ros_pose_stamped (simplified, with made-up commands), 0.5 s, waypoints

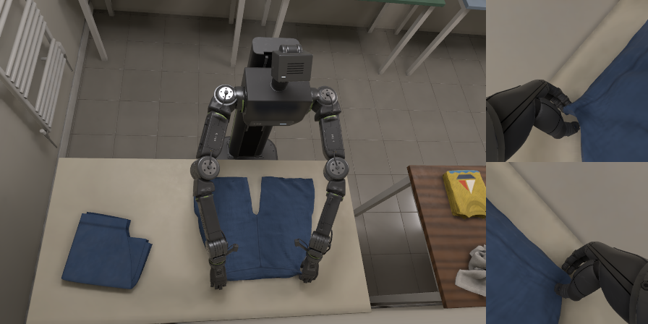R 741 -242 23, 0 0 -100, 99 11 0, 26, tips 13 20 104, 18 59 105, 4 59 105, -11 59 102, -24 60 92. L 740 102 23, 0 0 -100, -98 20 0, 26, tips 12 -20 104, 18 -58 105, 3 -58 105, -10 -59 102, -23 -61 92. Base. Camera 848 -335 1445, -40 14 -91, 7 99 12
right_pose: {position: {x: 0.7414, y: -0.2421, z: 0.0228}, orientation: {x: 0.669, y: 0.744, z: 0.002, w: 0.001}}
right_gripper: {position: 0.0261}
right_thumb: {thumb_x: 0.0127, thumb_y: 0.0199, thumb_z: 0.1041}
right_index: {index_x: 0.0175, index_y: 0.0587, index_z: 0.1052}
right_middle: {middle_x: 0.0035, middle_y: 0.0585, middle_z: 0.1052}
right_ring: {ring_x: -0.0107, ring_y: 0.0591, ring_z: 0.1021}
right_little: {little_x: -0.0236, little_y: 0.0605, little_z: 0.0919}
left_pose: {position: {x: 0.7396, y: 0.1023, z: 0.0229}, orientation: {x: 0.631, y: -0.776, z: 0.000, w: 0.000}}
left_gripper: {position: 0.0260}
left_thumb: {thumb_x: 0.0124, thumb_y: -0.0197, thumb_z: 0.1043}
left_index: {index_x: 0.0181, index_y: -0.0584, index_z: 0.1051}
left_middle: {middle_x: 0.0030, middle_y: -0.0584, middle_z: 0.1052}
left_ring: {ring_x: -0.0103, ring_y: -0.0592, ring_z: 0.1023}
left_little: {little_x: -0.0232, little_y: -0.0609, little_z: 0.0922}
base: {forward: 0.0000, left: 0.0000, turn_left: 0.000}

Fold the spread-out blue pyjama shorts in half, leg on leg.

right_pose: {position: {x: 0.7426, y: -0.2447, z: 0.0422}, orientation: {x: 0.669, y: 0.744, z: 0.002, w: 0.001}}
right_gripper: {position: 0.0312}
right_thumb: {thumb_x: 0.0127, thumb_y: 0.0169, thumb_z: 0.1041}
right_index: {index_x: 0.0175, index_y: 0.0617, index_z: 0.1052}
right_middle: {middle_x: 0.0035, middle_y: 0.0615, middle_z: 0.1052}
right_ring: {ring_x: -0.0107, ring_y: 0.0620, ring_z: 0.1020}
right_little: {little_x: -0.0226, little_y: 0.0645, little_z: 0.0919}
left_pose: {position: {x: 0.7415, y: 0.1076, z: 0.0412}, orientation: {x: 0.631, y: -0.776, z: -0.001, w: 0.001}}
left_gripper: {position: 0.0314}
left_thumb: {thumb_x: 0.0124, thumb_y: -0.0167, thumb_z: 0.1043}
left_index: {index_x: 0.0181, index_y: -0.0614, index_z: 0.1051}
left_middle: {middle_x: 0.0030, middle_y: -0.0614, middle_z: 0.1052}
left_ring: {ring_x: -0.0104, ring_y: -0.0622, ring_z: 0.1023}
left_little: {little_x: -0.0232, little_y: -0.0639, little_z: 0.0922}
base: {forward: 0.0003, left: -0.0002, turn_left: 0.000}
